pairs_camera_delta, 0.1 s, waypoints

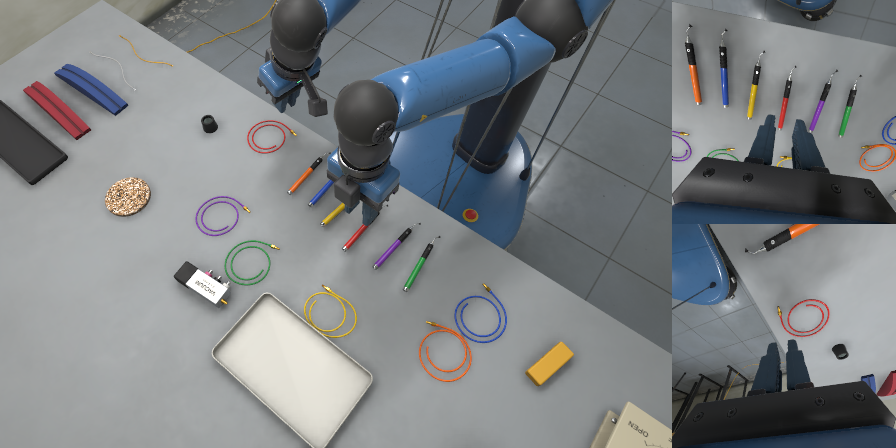R -95 -227 846, -20 22 95, -75 59 -29, 13. L 40 -23 735, 2 48 88, 77 55 -32, 25. Camera 1518, -3 -48 -88

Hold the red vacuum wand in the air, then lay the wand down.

R: position x=+0 y=+7 z=+13 rotation rx=-0.2 ry=+0.0 rz=-0.5 | L: position x=+0 y=+7 z=+13 rotation rx=+0.0 ry=+0.0 rz=+0.4 grip=+1
